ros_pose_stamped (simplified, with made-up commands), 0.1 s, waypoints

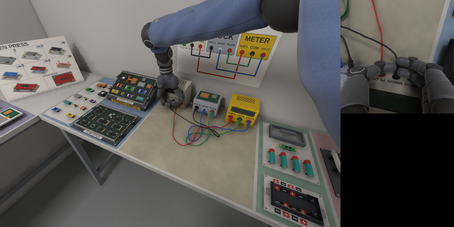R 697 337 38, 0 -15 -99, -7 99 -15, 1, tips 0 -14 159, 15 7 161, -15 11 161. Camera 131 40 529, 67 36 -65, 47 -88 0
pose: {position: {x: 0.6969, y: 0.3373, z: 0.0384}, orientation: {x: 0.032, y: -0.997, z: 0.074, w: 0.004}}
gripper: {position: 0.0011}
thumb: {thumb_x: 0.0000, thumb_y: -0.0144, thumb_z: 0.1592}
index: {index_x: 0.0152, index_y: 0.0071, index_z: 0.1613}
middle: {middle_x: -0.0152, middle_y: 0.0114, middle_z: 0.1607}

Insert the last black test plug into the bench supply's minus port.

pose: {position: {x: 0.7087, y: 0.3372, z: 0.0382}, orientation: {x: 0.034, y: -0.997, z: 0.074, w: 0.004}}
gripper: {position: 0.0012}
thumb: {thumb_x: 0.0000, thumb_y: 0.0075, thumb_z: 0.1433}
index: {index_x: 0.0152, index_y: -0.0108, index_z: 0.1491}
middle: {middle_x: -0.0152, middle_y: -0.0076, middle_z: 0.1489}
